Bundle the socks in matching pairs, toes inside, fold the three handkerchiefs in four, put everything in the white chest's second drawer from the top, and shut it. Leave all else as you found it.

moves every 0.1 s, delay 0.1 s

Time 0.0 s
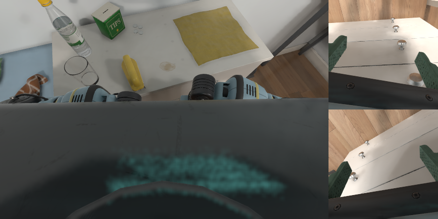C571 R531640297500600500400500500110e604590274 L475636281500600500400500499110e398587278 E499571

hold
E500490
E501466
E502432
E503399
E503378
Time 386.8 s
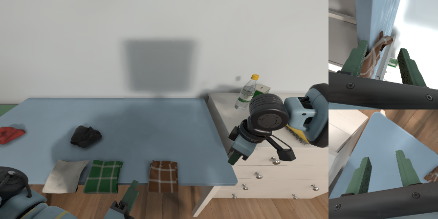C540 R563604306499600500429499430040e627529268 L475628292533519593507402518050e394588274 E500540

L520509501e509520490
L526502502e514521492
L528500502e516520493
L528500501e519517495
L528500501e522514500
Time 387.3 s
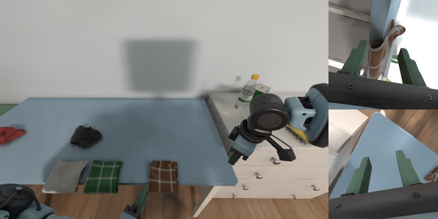C540 R563604306499600500429499430040e627529268 L485632292534518592507402517050e398599268 E500540

L528500502e524511504
L527500502e525510505
L521500501e520507503
L510500500
hold
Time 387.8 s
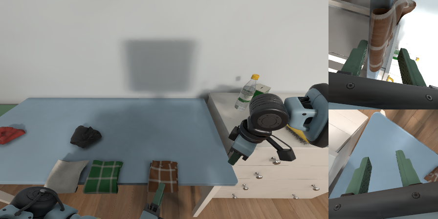C540 R563604306499600500429499430040e627529268 L499632292534518592507402517050e411605269 E500540

hold
hold
L500500500
L501501503501501499486
L501502508
L501502509
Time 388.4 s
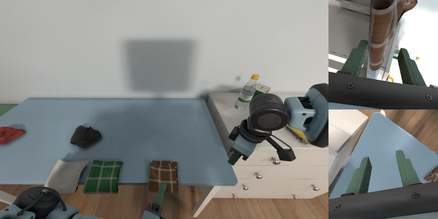C540 R563604306499600500429499430040e627529268 L500632293534518592506402517050e411605269 E500540

hold
hold
hold
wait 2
L500500500500500500464
hold
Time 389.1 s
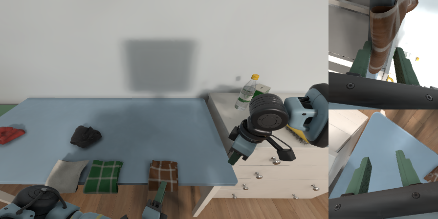C540 R563604306499600500429499430040e627529268 L500633295535517592506401516036e411604270 E500540

hold
hold
hold
hold
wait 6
L500493501494500500500
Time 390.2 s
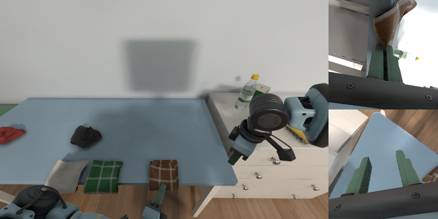C540 R563604306499600500429499430040e627529268 L500633295535517592506401516003e411604270 E500540

L500486502488500500500
L500482502486500500500
L500483501486500500500e496488511
L500485502486500500500
L500487504485500501500
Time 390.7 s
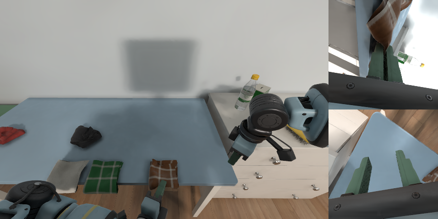C540 R563604306499600500429499430040e627529268 L500626296535534587506406535003e409600273 E500540

L500489504484500501500
L500489503484500500500
L500489503485500500500
L500488503485500500500
L500489503484500500500e499485511
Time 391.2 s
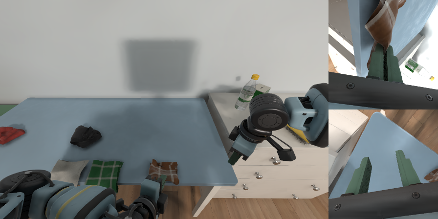C540 R563604306499600500429499430040e627529268 L500620297535557574507420559003e407594278 E500540

L500489502484500500500e499484511
L500488502484500500500
L500488502484500500500
L500487502484500501500
L500485502484500501500
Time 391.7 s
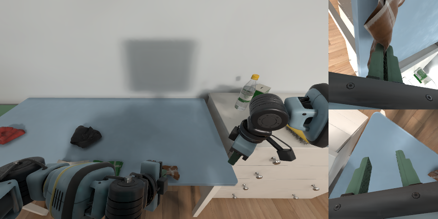C540 R563604306499600500429499430040e627529268 L500613299535576555507440580003e407587283 E500540

L500484502484500500500
L500483502483500500500
L500483501483500500500
L500483501483500500500
L500483501483500500500
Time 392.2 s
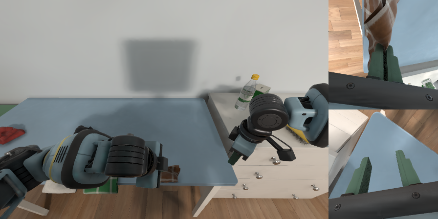C540 R563604306499600500429499430040e627529268 L500604300534589529507467594003e408580287 E500540

L500483501484500500500
L500482502484500500500
L500483501485500500500
L500489500490500500500
hold
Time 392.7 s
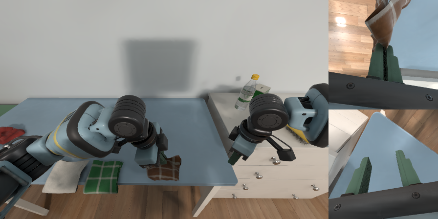C540 R563604306499600500429499430040e627529268 L500595300534594502507496600003e412575291 E500540

L500500500
hold
hold
hold
hold
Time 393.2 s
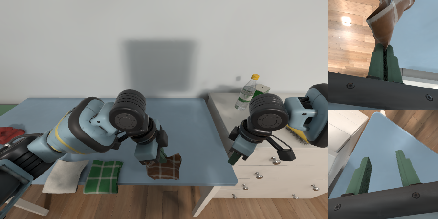C540 R563604306499600500429499430040e627529268 L500594300534594499507499600003e412575291 E500540

hold
hold
hold
B500499500
B499497500
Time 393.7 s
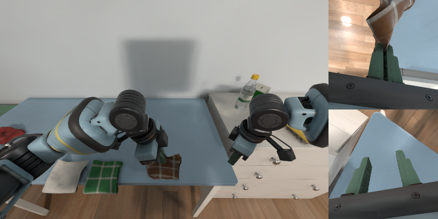C540 R563604306499600500429499430040e627529268 L500594300534594499507499600003e412575291 E500540

B499495500
B498492500
B497490500
B497488500
B497486500
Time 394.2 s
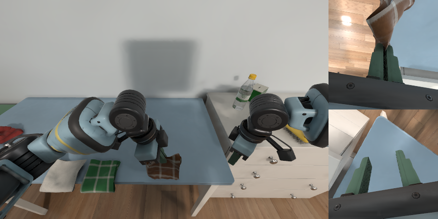C540 R563604306499600500429499430040e626529268 L500594300534594499507499600003e411575291 E500540

B496483500
B495481500
B495480500
B495478500
B494476499
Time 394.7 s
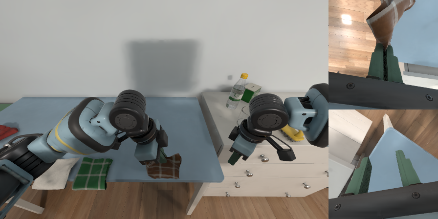C540 R563604306499600500429499430040e626529268 L500594300534594499507499600003e411575291 E500540

B494474499
B493472500
B493470500
B493469500
B492468500
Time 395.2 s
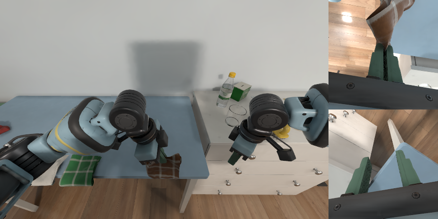C540 R563604306499600500429499430040e625529268 L500594300534594499507499600003e410575291 E500540

B492466500
B491465500
B491464500
B491463499
B491462499
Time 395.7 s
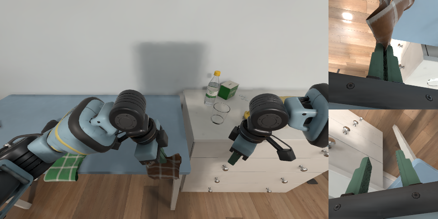C540 R563604306499600500429499430040e625529268 L500594300534594499507499600003e410575292 E500540

B491461500
B490460500
B490460500
B490460500
B490459500
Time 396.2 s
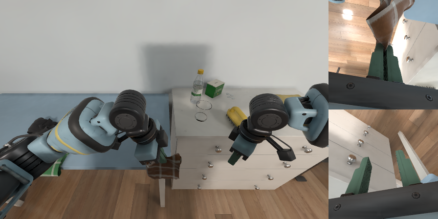C540 R563604306499600500429499430040e625529268 L500594300534594499507499600003e410575292 E500540

B490459499
B490459499
B490459500
B490459500
B491460500
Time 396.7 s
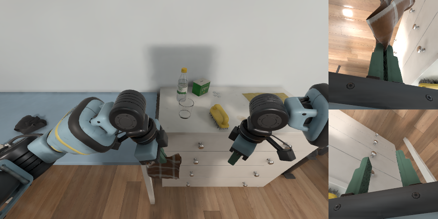C540 R563604306499600500429499430040e625529268 L500594300534594499507499600003e410575292 E500540

B491460500
B490460500
B490461499
B491462499
B491463500
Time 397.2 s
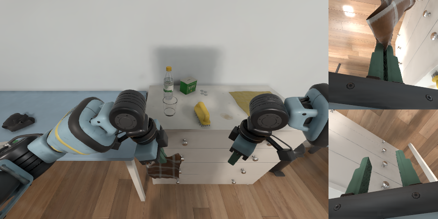C540 R563604306499600500429499430040e625529269 L500594300534594499507499600003e410575292 E500540

B491464500
B492466500
B492467500
B492468500
B492469499
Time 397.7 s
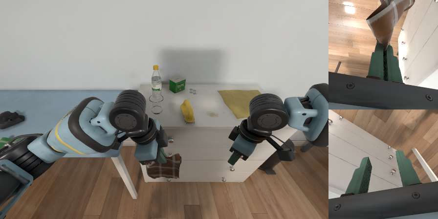C540 R563604306499600500429499430040e625529268 L500594300534594499507499600003e410575291 E500540

B493471499
B494473500
B494474500
B494476500
B495478500
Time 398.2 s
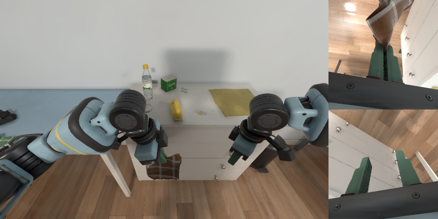C540 R563604306499600500429499430040e626529268 L500594300534594499507499600003e411575291 E500540

L500500500 B495480500
B496482500
B496484500
B497486500
B497488500
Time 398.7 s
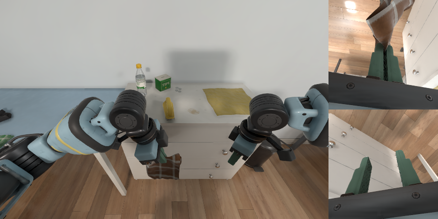C540 R563604306499600500429499430040e626529268 L500594300534594499507499600003e411575291 E500540

B497491500
B498493500
B499495500
hold
hold
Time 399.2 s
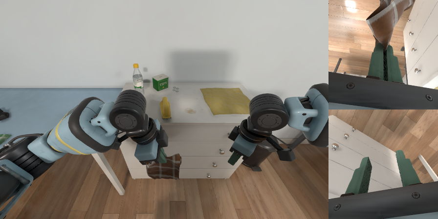C540 R563604306499600500429499430040e627529268 L500594300534594499507499600003e412575291 E500540

hold
hold
hold
hold
hold
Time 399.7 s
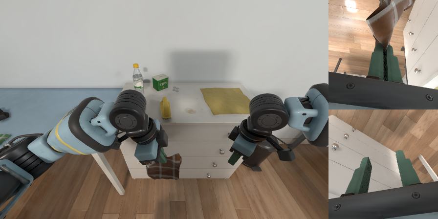C540 R563604306499600500429499430040e627529268 L500594300534594499507499600003e412575291 E500540

hold
R500503500e503510500 L500503500
R500509500e504522501 L500509500e501511501
R500515499499500500500e505532502 L500514500499500500500e502519502
R500518499e505537502 L500518500e503524503
R500522500e505540502 L500521499e502526503
